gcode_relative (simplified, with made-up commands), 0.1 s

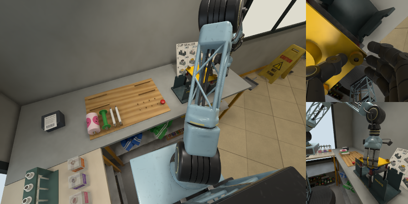R 571 -530 224, -1 0 -100, -71 -70 0, 38, tips 0 -32 176, 30 29 178, 0 29 178, -30 28 178. Base. Head -19 53. Camera 10 179 889, 57 -20 -80, -33 -94 0

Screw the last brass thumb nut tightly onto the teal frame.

G91 G1 X0.1 Y-0.6 Z-0.8 A0.2 B0.0 C10.3 S37.6
